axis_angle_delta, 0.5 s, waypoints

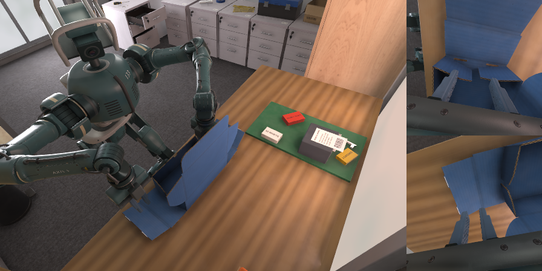R 490 -311 950, 19 -1 -98, 12 99 2, 20. L 518 21 904, 2 -1 -100, 99 -17 2, 60. Base. Camera 840 -462 1587, -39 55 -74, 85 52 -6

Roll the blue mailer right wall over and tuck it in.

right position: -0.7 -8.2 -4.9; rotation: -0.27 0.95 0.14 0.4
left position: 0.1 -0.1 -0.8; rotation: -0.35 0.92 0.19 0.2; gripper: 6.0
base: 0.0 0.0 0.0
